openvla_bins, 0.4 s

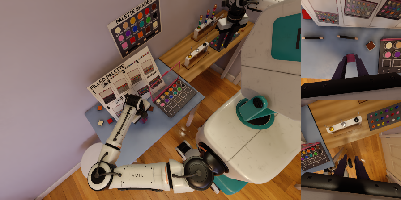R 406 -305 781, 13 43 89, 97 -26 -2, 30. L -39 119 842, 12 43 90, 65 -72 25, 31. Base. Camera 857, -13 -42 -90

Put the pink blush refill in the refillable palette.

128 128 128 128 128 128 59 194 92 133 130 133 138 53 128 128 128
